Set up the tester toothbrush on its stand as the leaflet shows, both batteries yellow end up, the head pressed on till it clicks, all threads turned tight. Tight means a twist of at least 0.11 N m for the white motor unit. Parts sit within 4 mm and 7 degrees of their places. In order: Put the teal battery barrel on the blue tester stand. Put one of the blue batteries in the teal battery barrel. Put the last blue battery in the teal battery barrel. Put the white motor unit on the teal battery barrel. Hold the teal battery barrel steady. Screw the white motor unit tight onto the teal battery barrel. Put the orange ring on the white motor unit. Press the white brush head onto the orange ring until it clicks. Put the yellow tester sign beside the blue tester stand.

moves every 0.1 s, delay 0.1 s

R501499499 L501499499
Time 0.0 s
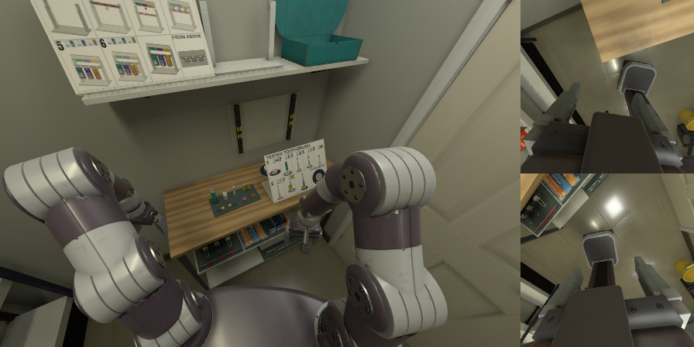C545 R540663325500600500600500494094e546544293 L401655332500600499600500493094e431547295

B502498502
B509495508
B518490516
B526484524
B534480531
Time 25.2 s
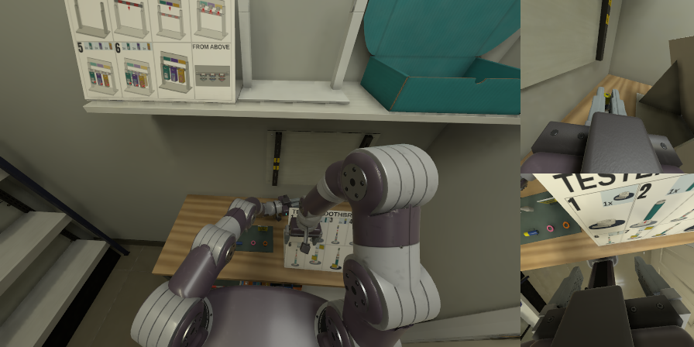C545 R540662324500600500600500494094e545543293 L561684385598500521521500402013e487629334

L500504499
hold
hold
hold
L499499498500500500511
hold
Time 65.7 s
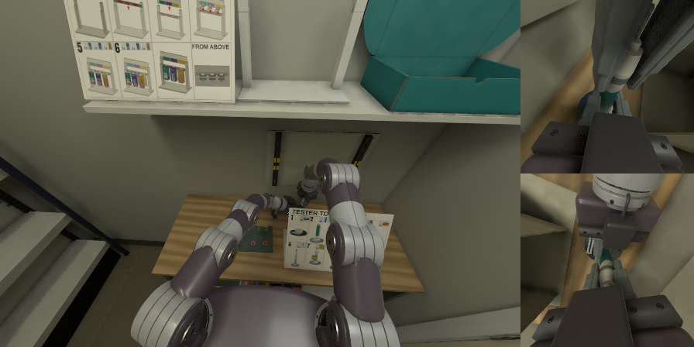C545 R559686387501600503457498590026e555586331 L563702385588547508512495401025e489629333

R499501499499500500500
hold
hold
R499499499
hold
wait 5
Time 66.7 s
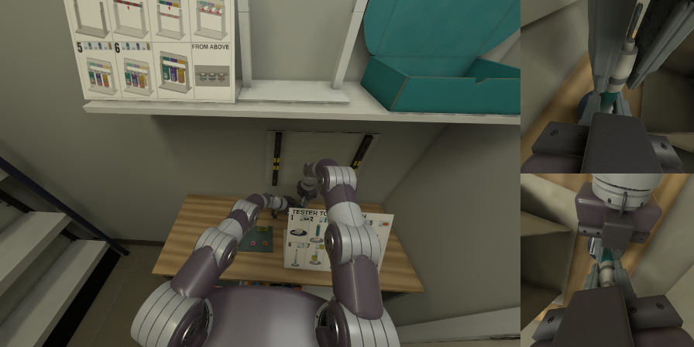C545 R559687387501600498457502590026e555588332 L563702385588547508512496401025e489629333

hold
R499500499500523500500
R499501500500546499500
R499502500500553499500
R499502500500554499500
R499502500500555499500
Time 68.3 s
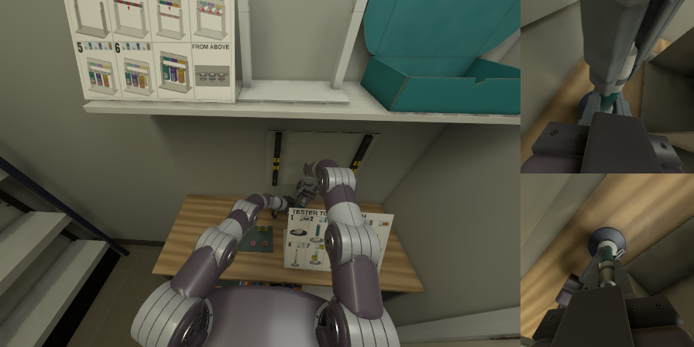C545 R560687388501600497574497433026e555589333 L563702385588547508512496401025e489630333

R498501499501554499500
R498501499501555499500
R498501499501555499500
R498501499501553499500
R498502500501545499511
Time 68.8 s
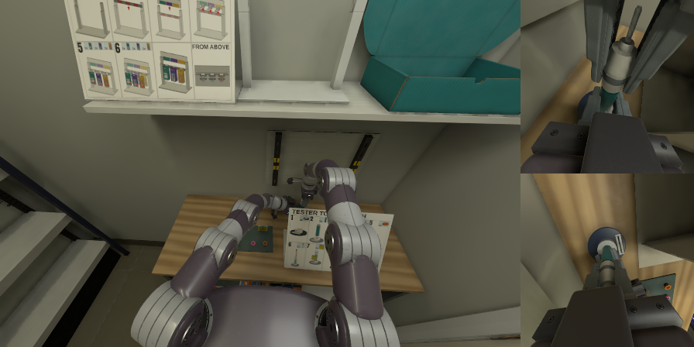C545 R560687387501600497479497402026e556589333 L563702386588547508512496401025e489630334

R498501500501507500500
R498501500501467501500
R499499499501449502500
R499498499500446502500
R499499499500446501500
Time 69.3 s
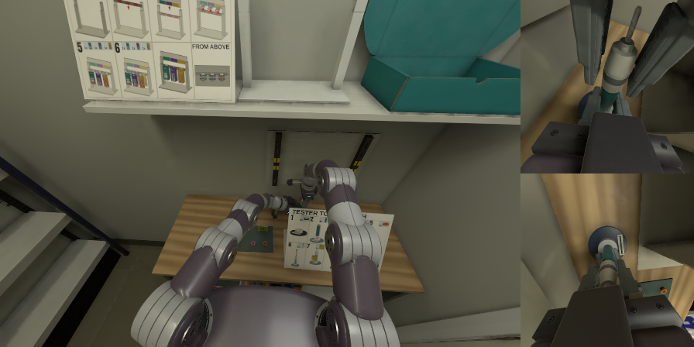C545 R560688387500600498508498400037e556589332 L563702385588547508511496401025e489629333

R499499500500446501500
R499499499499446501500
R499499499499446501500
R499499499500446502500
R499499499500446502500
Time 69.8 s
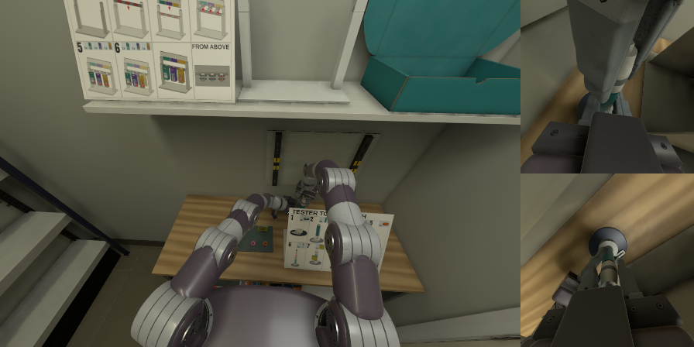C545 R560688388500600498590499457037e556590332 L563702385588547508512496401025e489629333

R499499499500446501500
R498499499500446501500
R498499499500446501500
R499499499500447501500
R499499499500447501500
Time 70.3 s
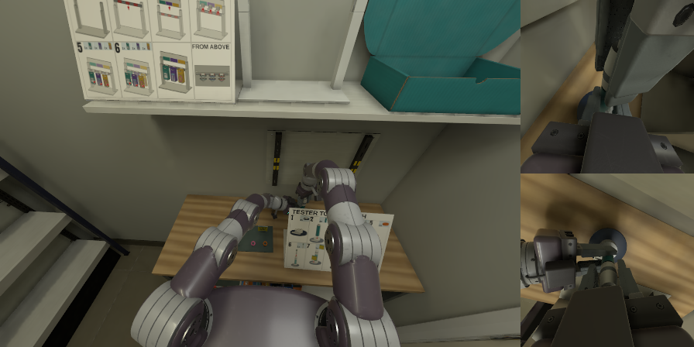C545 R559688388500600498583501556037e555590332 L563702385588547508512496401025e489629333

R499499498500446501500
R499499498500446501500
R499499498500446501500
R499499498500446501500
R499499498500454501481
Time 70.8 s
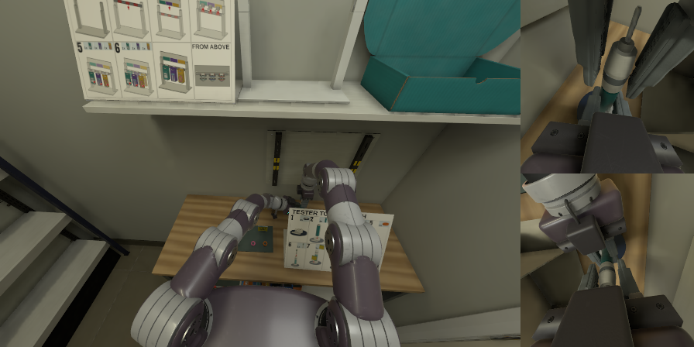C545 R559688387500600498493502600037e555590332 L563702385588547508512496401025e489629333

R499499499500492500500
R500499499500533499500
R499499500500552499500
R499499500500555499500
R499499500500554499500
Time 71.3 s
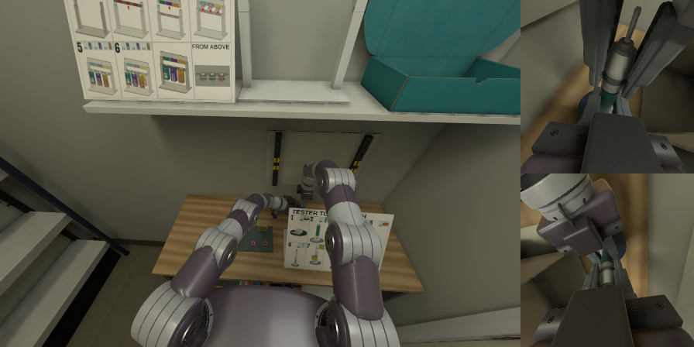C545 R559688387500600497521502598026e555590332 L563702385588548508511496401025e489629333

R499499500501554499500
R499499499501554499500
R499499499500554499500
R499499499500554499500
R499499499500554499500
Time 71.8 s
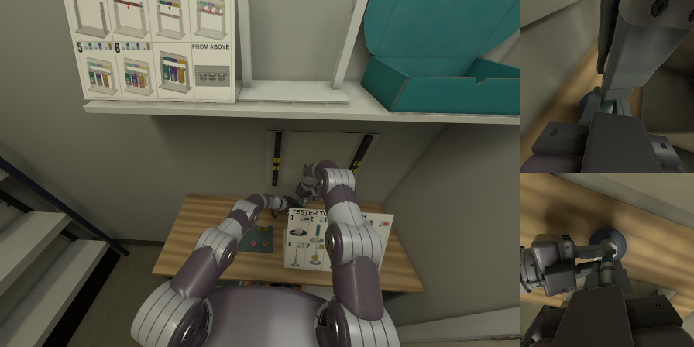C545 R559688388501600498595500531026e555590332 L563702385588547508511496401025e489629333

R499499499500554499500
R499499498501554499500
R499499498501554499500
R499499499500555499500e501499503 Le500502501
R498499499500555499500
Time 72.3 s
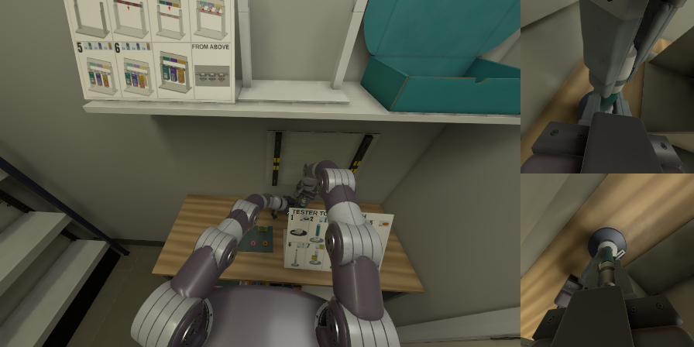C545 R560688388501600497574497433026e555590332 L563703385588547508511496401025e489630333

R498499499501554499500
R498499498501554499500
R498499499501554499500
R498499499501553499500
R497499499501549499500
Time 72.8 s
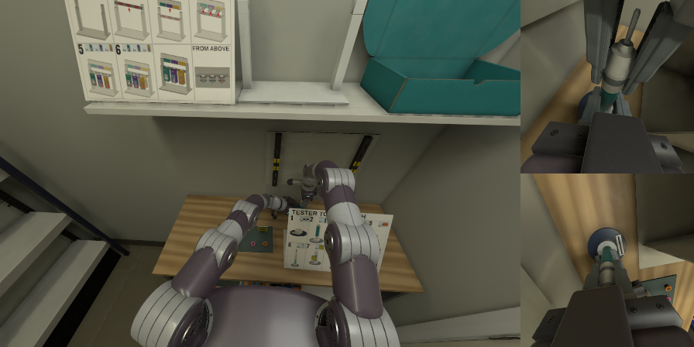C545 R560689387501600497479497402026e556590333 L563703385588547508512496401025e489630334

R497499500501530500500
R498499500501510500500
hold
R498499500501500501500
hold
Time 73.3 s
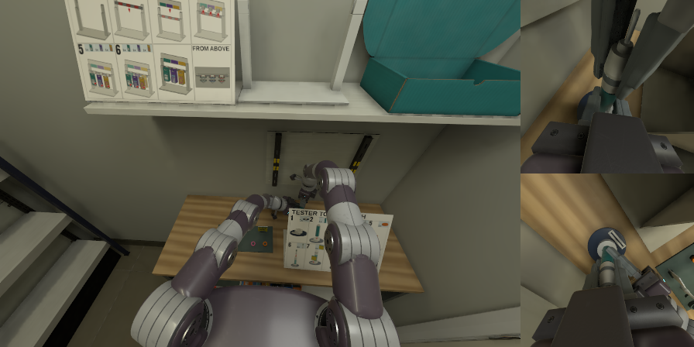C545 R560689387501600497445498417026e556590333 L563703385588547508512496401025e489630334

hold
R499499499500500500500
hold
hold
hold
R499499499500500500500
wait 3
R499499499500496500511
R498499500501476501500
R498499500501455501500
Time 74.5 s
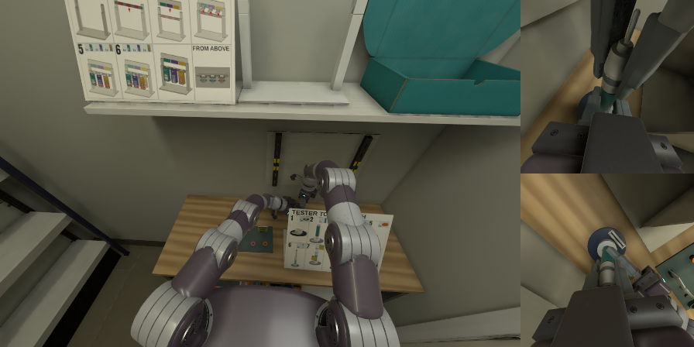C545 R560689387500600497446498416038e556590333 L563703385588547508512496401025e489630333

R499499500500447501500
R499499500499447501500
R499499500500447502500
R499499499500446502500
R499499499500446501500
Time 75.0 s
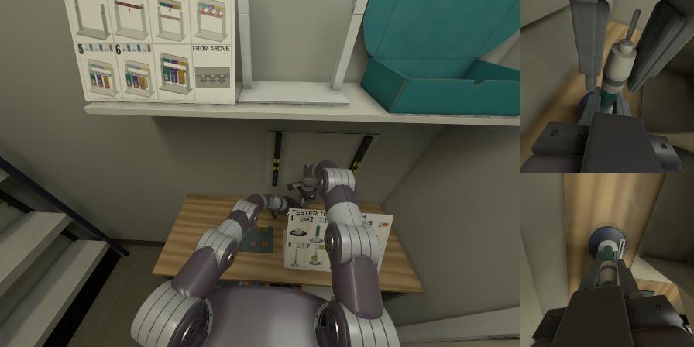C545 R560689388500600498538498408037e556590333 L563703385588547508512496401025e489630333

R499499499500446501500
R499499499500446501500
R499499499499446501500
R499499499499446501500
R498499499500446502500
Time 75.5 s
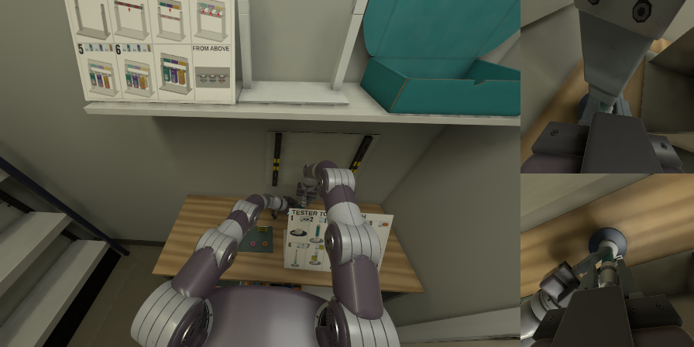C545 R560689388500600498599499487037e556591333 L563703385588547508512496401025e489630334

R498499499500446502500
R499499498500447501500
R499499498500447501500
R499499499500446501500
R499499499500446501500
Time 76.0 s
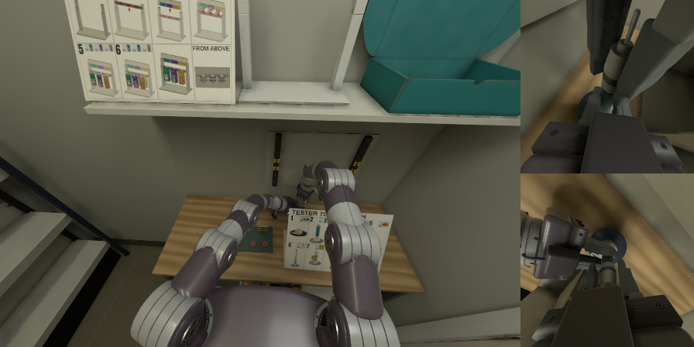C545 R559689388500600498562502579037e556591333 L563703385588547508512496401025e489630333

R499499498500446501500
R499498498500446501500
R499498498500454501481
R499499499500493500500
R500499500500534499500
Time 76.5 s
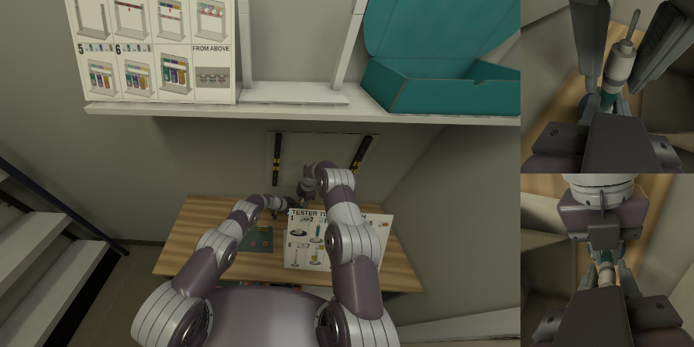C545 R559689387500600498467502594030e555590333 L563703385588547508512496401025e489630333

R500499500501551499500
R500499500501554499500
R499499500500554498500
R499499500500554498500
R500499499500554499500
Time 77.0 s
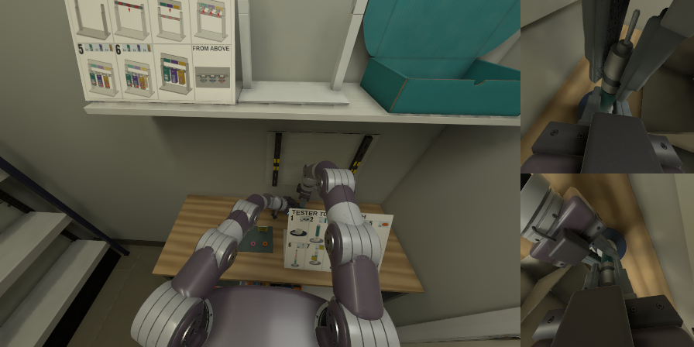C545 R559689388501600497551502586026e555591333 L563703385588548508512496401025e489630333

R500499499501554499500
R499499499501554499500
R499499499500554499500
R499499499500554499500
R499499498501554499500
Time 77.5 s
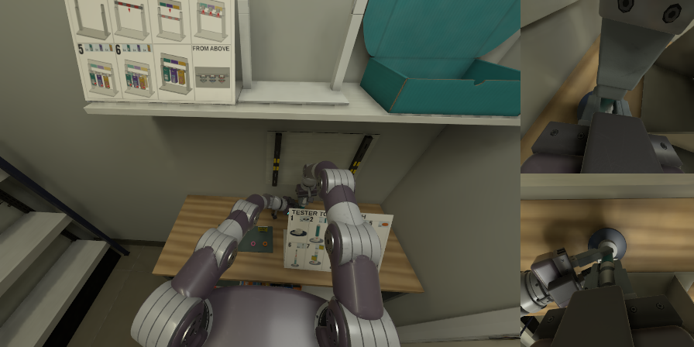C545 R560689388501600498600499500026e555591333 L563703385588547508511496401025e489630334

R499499498501554499500
R499499498500555499500
R498499499500555500500
R498499498501554499500
R498499498501554499500
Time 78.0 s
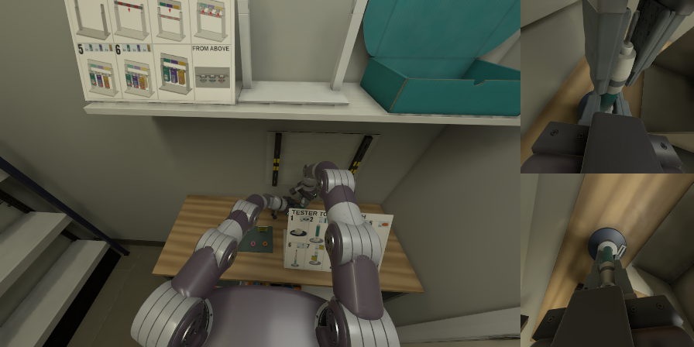C545 R560689388501600497549497413026e556591333 L563703385588547508512496401025e489630333

R498499499501554499500
R498499499501553499500
R497499499501545499511
R498499500501507500500
R499499500500467501500
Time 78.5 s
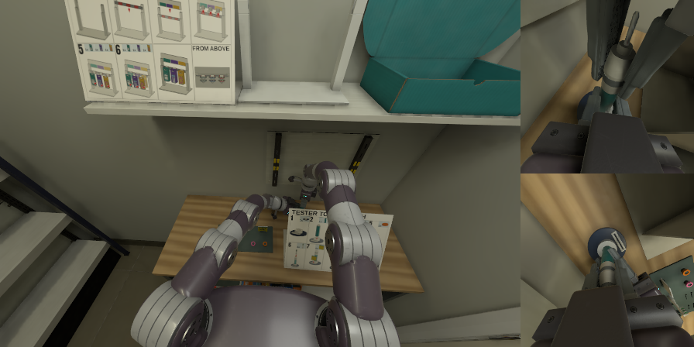C545 R560689387501600497455498411038e555591332 L563703385588547508512496401025e489630334

R499499499500449502500
R499499499500446502500
R500499499500446502500
R499500499500446501500
R499500500500446501500
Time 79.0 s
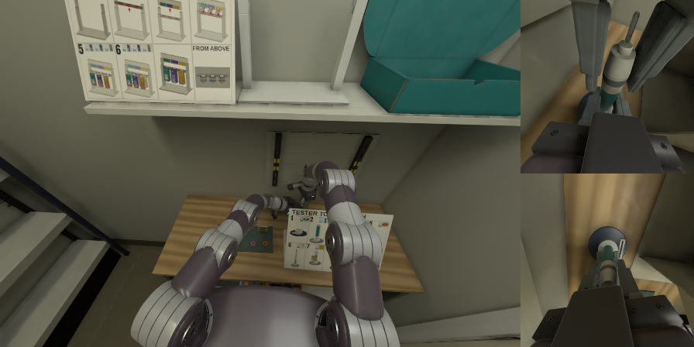C545 R560689388500600498538498408037e556591332 L563703385588547508512496401025e489630333

R499499499499446501500
R499498499500446501500
R498498499500446502500
R498499499500446501500
R499500499500446501500
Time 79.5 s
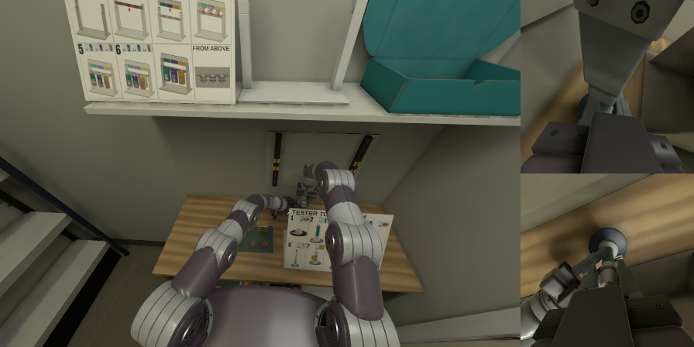C545 R560689388500600498599500487037e556591332 L563703385588547508512496401025e489630333

R499499499499446501500
R499499499500447501500
R499499498500447502500
R499499498500446501500
R499499499500446501500
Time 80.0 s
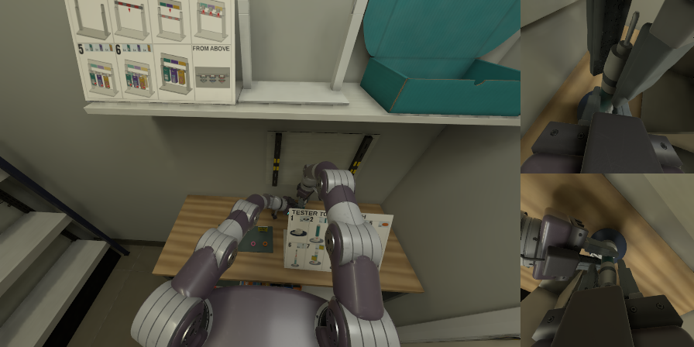C545 R559689388500600498562502579037e556591332 L563703385588547508512496401025e489630333

R499499499500446501500
R499498498500446501500e500498503 Le500502501
R499498498500450501500
R499499499500469501500
hold
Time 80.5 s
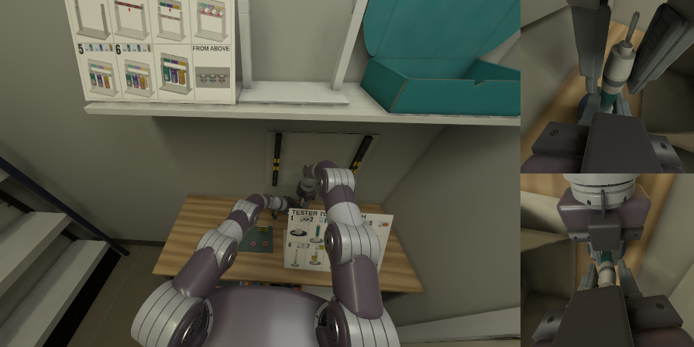C545 R559689387500600498465502594037e555590333 L563703385588547508512496401025e489630334

R500499499500499500500
hold
R499499499500504500481
R499499499500524499500
R499499499500544499500
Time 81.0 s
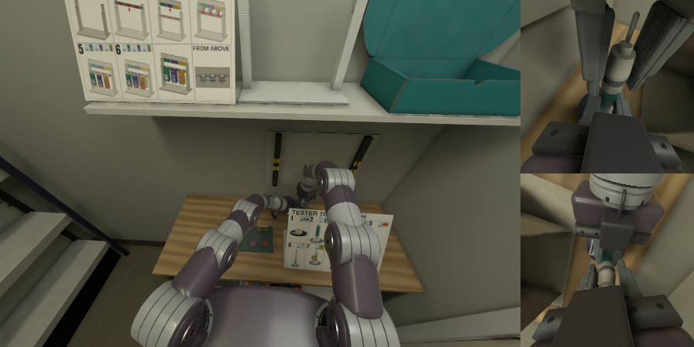C545 R559689387500600497459502591037e556591333 L563703385588547508512496401025e489630334

R499499500501552498500
R499499500501554498500
R499499500501554499500
R499499500500554499500
R499499500500554499500
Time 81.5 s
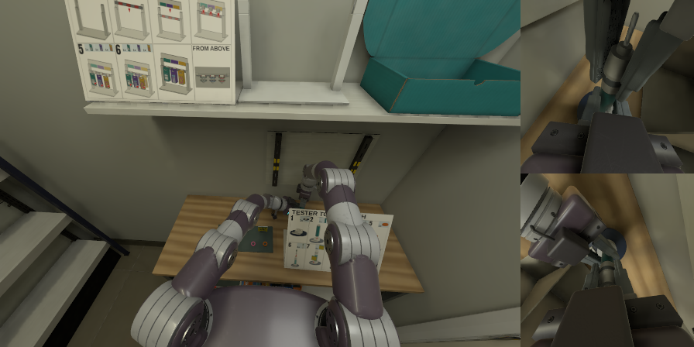C545 R559689388501600498550502586026e555591333 L563703385588547508512496401025e489630334

R499499499501554499500
R499499499501554499500
R499499499500554499500
R499499499500554499500
R499499499501554499500
